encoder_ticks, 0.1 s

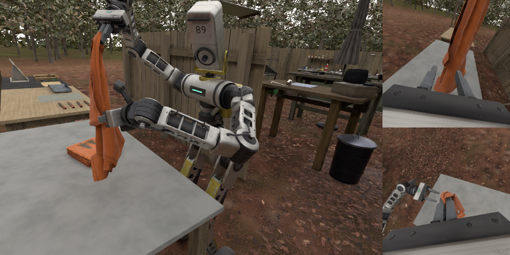R joints 126 22 -76 69 101 -83 19, 521 -32 1359, 56 44 -71, 61 -79 0, 3. L joints 66 43 -47 84 121 -61 -50, 550 100 1123, 22 -93 -31, -97 -23 0, 44. Torso joints 408. Base. Camera 733 772 1347, -57 -74 -35, -80 59 6
3484,2297,1183,2838,3198,1109,2260,3,2799,2535,1513,3009,3419,1356,1485,44,408,0,0,2048

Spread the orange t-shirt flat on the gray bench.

3483,2297,1184,2839,3198,1110,2261,0,2804,2498,1499,2993,3396,1373,1490,44,408,0,0,2048
